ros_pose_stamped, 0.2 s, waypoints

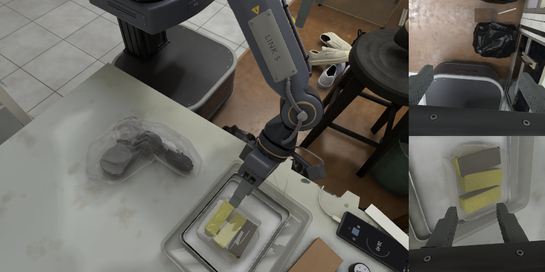R 584 -473 95, -6 -55 -84, -9 -83 55, 50. L 493 -45 265, 0 0 -100, 0 -100 0, 110. Camera 620 -685 640, -29 44 -85, 82 57 2
right_pose: {position: {x: 0.5837, y: -0.4733, z: 0.0948}, orientation: {x: 0.957, y: -0.053, z: -0.016, w: 0.286}}
right_gripper: {position: 0.0498}
left_pose: {position: {x: 0.4926, y: -0.0452, z: 0.2646}, orientation: {x: -1.000, y: 0.000, z: 0.001, w: 0.001}}
left_gripper: {position: 0.1100}

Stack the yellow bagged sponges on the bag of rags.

right_pose: {position: {x: 0.5938, y: -0.4781, z: 0.0784}, orientation: {x: 0.957, y: -0.053, z: -0.017, w: 0.286}}
left_pose: {position: {x: 0.4925, y: -0.0453, z: 0.2645}, orientation: {x: -1.000, y: 0.000, z: 0.000, w: 0.000}}
